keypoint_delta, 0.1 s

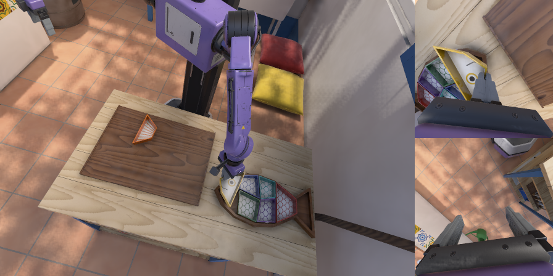R -575 657 864, 0 100 0, 77 0 -63, 94. L 221 775 301, 7 99 -12, -49 14 86, 3. Base. Camera 879, 16 85 51, 98 -19 0

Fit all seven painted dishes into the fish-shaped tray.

R500500500 L504509490505500498506501510 B500500500
